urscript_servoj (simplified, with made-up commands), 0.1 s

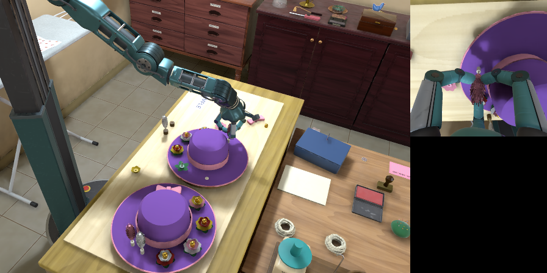R joints 22 47 35 35 -58 118, 629 -170 82, 0 -1 -100, -89 -45 0, 13, tips 0 -15 135, 12 7 135, -14 8 135. Torso joints 837. Base. Camera 351 -1162 1001, 13 72 -68, 99 -13 5
servoj([0.3916, 0.8219, 0.6051, 0.6034, -1.0189, 2.0638])
rq_move(232)
set_thumb([0.000, -0.015, 0.135])
set_index([0.012, 0.007, 0.135])
set_middle([-0.014, 0.008, 0.135])
set_torso([0.837])
set_base([0.000, 0.000, 0.0000])

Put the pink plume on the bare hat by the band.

servoj([0.3922, 0.8169, 0.6041, 0.6044, -1.0167, 2.0613])
rq_move(224)
set_thumb([0.000, -0.019, 0.135])
set_index([0.014, 0.008, 0.135])
set_middle([-0.016, 0.010, 0.135])
set_base([0.000, 0.000, -0.0005])
